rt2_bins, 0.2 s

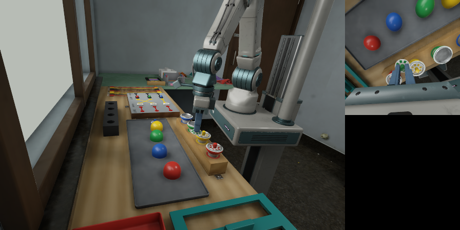R 351 269 129, 0 0 -100, -26 -96 0, 11. Camera 525 828 408, -13 -91 -39, -99 11 8

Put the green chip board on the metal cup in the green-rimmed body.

0 122 93 134 128 128 128 236
